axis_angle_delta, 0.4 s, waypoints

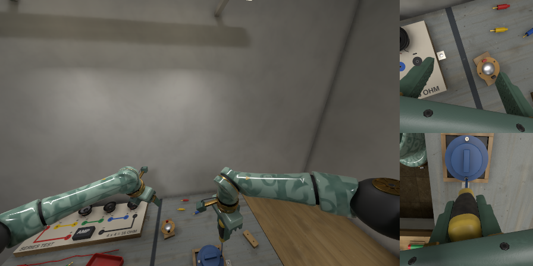R 464 0 203, -1 2 -100, 81 58 0, 29. L 551 341 180, 43 -5 -90, -16 -99 -2, 88. Base. Camera 134 19 688, 92 18 -35, 20 -98 0

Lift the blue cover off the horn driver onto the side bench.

right position: 0.0 -0.1 -0.3; rotation: 0.01 0.00 -1.00 48.0; gripper: 0.0
left position: 0.0 0.0 0.0
base: 0.0 0.0 0.0
